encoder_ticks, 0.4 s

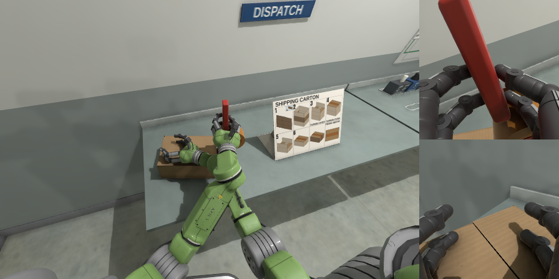R joints -18 -4 44 58 77 -45 36, 637 136 129, 59 79 -15, 80 -59 0, 81, tips 19 -48 147, 18 49 147, -18 46 146, -18 -47 146. L joints -44 7 21 97 -39 -59 131, 620 -104 278, 100 -8 -1, -8 -95 -29, 17, tips 19 12 145, 18 -21 146, -18 -8 144, -18 26 148. Torso joints 699. Base. Camera 110 -10 698, 70 -5 -72, -7 -100 0
1839,2006,2546,2703,2927,1537,2453,81,19,-48,147,18,49,147,-18,46,146,-18,-47,146,1550,2125,2290,3147,1609,1373,3544,17,19,12,145,18,-21,146,-18,-8,144,-18,26,148,699,0,0,2048

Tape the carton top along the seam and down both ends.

1840,2011,2536,2691,2924,1531,2450,81,19,-48,147,18,48,147,-18,55,146,-18,-51,146,1585,2109,2323,3185,1676,1351,3520,2,18,-11,132,18,15,129,-18,9,135,-18,-18,127,699,0,0,2048
